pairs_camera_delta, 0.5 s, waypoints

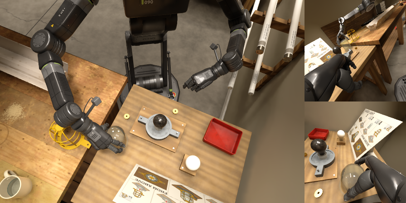R -157 144 863, 29 16 94, 59 75 -30, 96, tips 15 -12 123, 23 101 126, 6 106 125, -10 40 66, -22 39 60. L 181 -80 1016, -39 38 84, 80 -32 51, 27, tips 15 -18 124, 16 -76 125, 6 -44 74, -10 -40 66, -22 -39 60. Base. Camera 947, 4 -40 -91

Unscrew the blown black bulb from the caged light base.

R: position x=+12 y=-38 z=-78 rotation rx=+0.8 ry=+0.2 rz=+3.5 thumb thumb_x=+0 thumb_y=+0 thumb_z=+0 index index_x=+0 index_y=+4 index_z=-1 middle middle_x=+0 middle_y=+1 middle_z=+0 ring ring_x=+0 ring_y=+0 ring_z=+0 little little_x=+0 little_y=+0 little_z=-1 | L: rotation rx=-0.1 ry=+0.0 rz=+0.0 grip=+1 index index_x=+0 index_y=+0 index_z=+0 middle middle_x=+0 middle_y=+0 middle_z=+0 ring ring_x=+0 ring_y=+0 ring_z=+0 little little_x=+1 little_y=+0 little_z=-1 | base forward=+0 left=+0 turn_left=+0.0
